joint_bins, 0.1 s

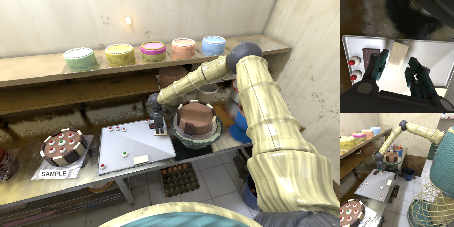R joints 103 28 43 93 102 53 -18, 776 -174 885, -2 -4 -100, -95 30 1, 54. Torso joints 788. Base. Camera 129 -28 1641, 69 -23 -69, -32 -95 0

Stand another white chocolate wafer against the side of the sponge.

128 128 128 128 128 128 128 124 128 128 128 128
